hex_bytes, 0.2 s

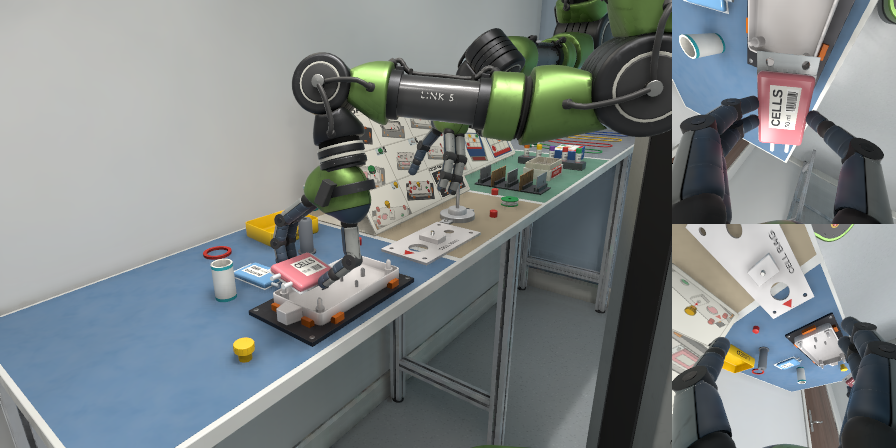R 168 246 915, -34 94 -10, 30 0 -95, 123, tips 0 -71 145, 12 69 146, -12 69 147. L -53 281 609, -42 91 6, 76 38 -52, 50, tips 0 33 144, 12 -34 146, -12 -34 146. Base. Camera 1248, -2 34 94, 100 5 0

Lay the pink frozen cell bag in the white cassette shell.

7FA80680380080080006D8008008008008008008008008007F8801805800800800B7E80080080080080080080080080057582B6F0
